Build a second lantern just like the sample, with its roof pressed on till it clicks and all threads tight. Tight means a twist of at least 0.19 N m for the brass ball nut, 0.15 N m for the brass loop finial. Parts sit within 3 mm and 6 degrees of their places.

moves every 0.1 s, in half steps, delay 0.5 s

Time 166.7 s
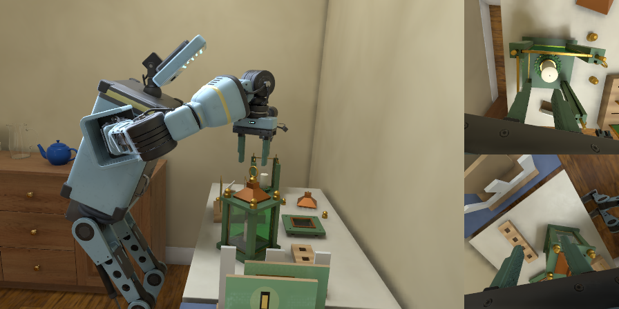C514 R518563481501600500408501539056e455542450 L549606678500600501474501403032e476549704

L465504401500544500500e525490468
L465504399500546500500
L465506399498546500500
L465508401498546502500
L465506401500546502500
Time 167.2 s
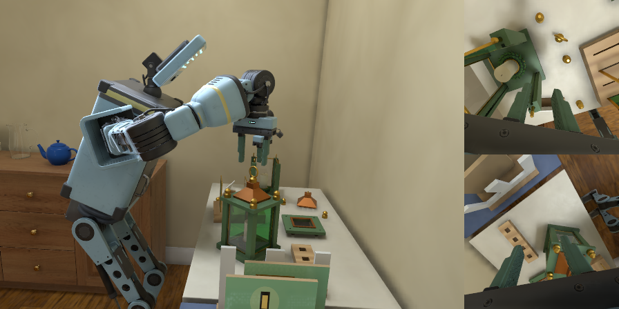C514 R518563481501600500408501539056e455542450 L539608651500600501436501423032e480549700

L465504401500544500500
L469504406500540500500e529496441
L472504416498538500500e525494444
L476504432498532500500
L479504448500524500500
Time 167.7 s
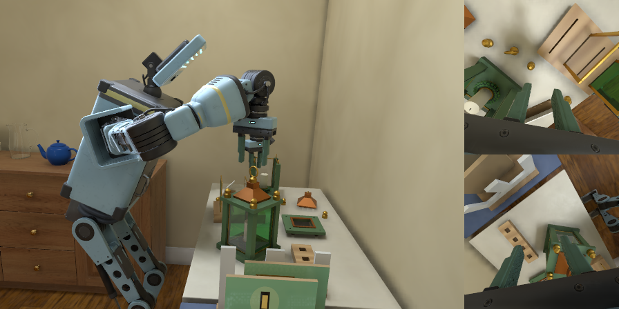C514 R518563481501600500408501539056e455542450 L530609624500600501410500457032e489549688

L489502465500516500500
L494500478500510500500
L497500490
hold
hold
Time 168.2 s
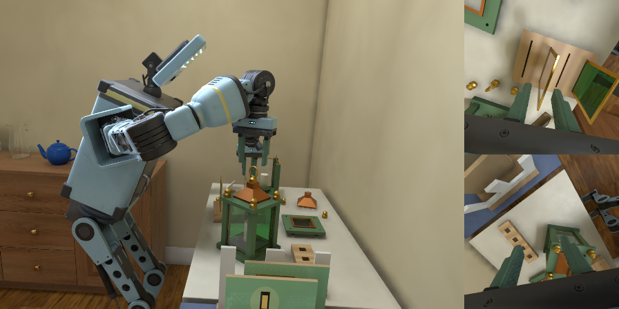C514 R518563481501600500408501539056e455542450 L523610603500600501401500487032e495548674

hold
hold
L500500502
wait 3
L500510500
L500522500
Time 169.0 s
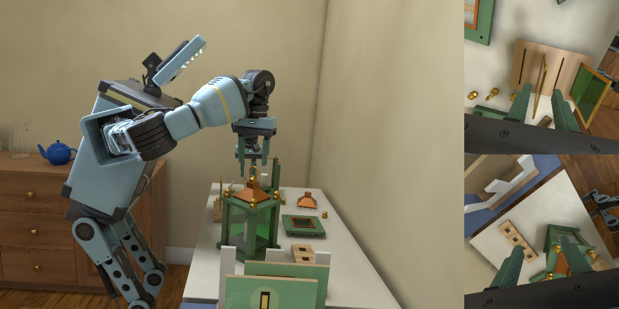C514 R518563481501600500408501539056e455542450 L522611600500600501400500492032e496549672

L500538500
L500548500498500500500
L500552498
L502546500
L500534500
L500520500
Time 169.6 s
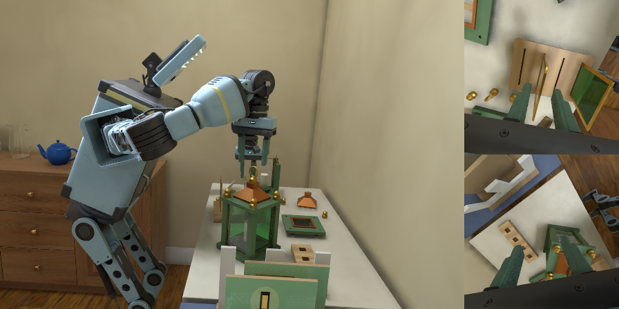C514 R518563481501600500408501539056e455542450 L522613600500600501400500492032e496550672

hold
L500502500
L500500500500500500468
hold
hold
